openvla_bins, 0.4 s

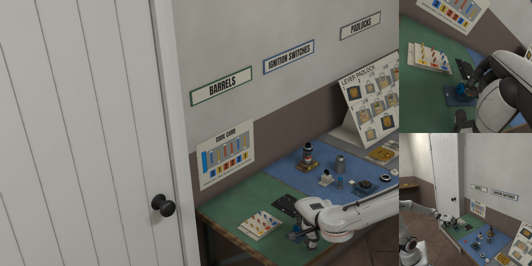R 333 320 1640, 4 67 74, -16 -73 67, 33, tips 22 29 160, 22 104 161, 9 62 106, -14 57 94, -30 55 85. Base. Camera 1144, -8 -87 -49

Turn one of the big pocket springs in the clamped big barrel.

130 127 129 128 128 128 62 128 128 128 128 128 128 128 128 128 128 128 128 128 128 128 128 128 128
